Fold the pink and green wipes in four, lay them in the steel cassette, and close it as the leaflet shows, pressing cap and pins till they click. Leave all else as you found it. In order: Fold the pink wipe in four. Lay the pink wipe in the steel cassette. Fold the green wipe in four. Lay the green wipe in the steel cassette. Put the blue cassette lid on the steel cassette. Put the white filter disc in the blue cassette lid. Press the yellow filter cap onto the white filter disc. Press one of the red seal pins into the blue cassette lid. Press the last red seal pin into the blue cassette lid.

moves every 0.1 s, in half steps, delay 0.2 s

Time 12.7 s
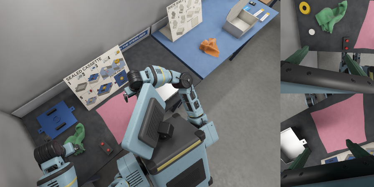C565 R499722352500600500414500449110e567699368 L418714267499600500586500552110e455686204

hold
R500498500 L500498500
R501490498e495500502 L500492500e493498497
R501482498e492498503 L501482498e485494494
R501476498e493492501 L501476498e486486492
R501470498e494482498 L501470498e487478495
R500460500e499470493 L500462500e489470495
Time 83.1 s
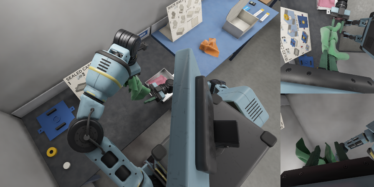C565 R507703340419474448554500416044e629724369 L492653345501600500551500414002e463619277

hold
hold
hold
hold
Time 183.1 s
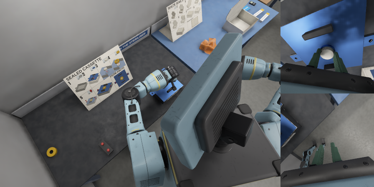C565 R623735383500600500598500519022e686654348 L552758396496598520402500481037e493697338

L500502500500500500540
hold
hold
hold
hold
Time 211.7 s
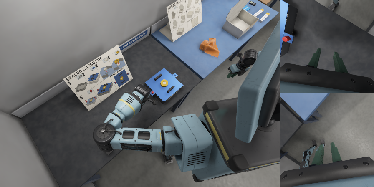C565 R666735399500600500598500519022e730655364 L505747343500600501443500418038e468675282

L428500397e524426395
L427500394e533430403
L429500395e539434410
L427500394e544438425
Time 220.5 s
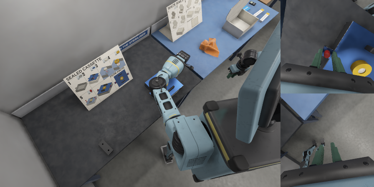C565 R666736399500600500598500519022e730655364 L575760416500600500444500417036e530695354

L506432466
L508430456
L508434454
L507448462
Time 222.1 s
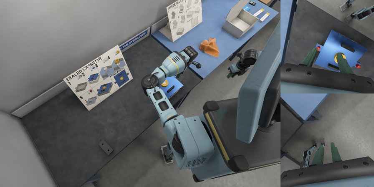C565 R666735399500600500598500519022e730654364 L577736404500600500444500417060e520688353

done
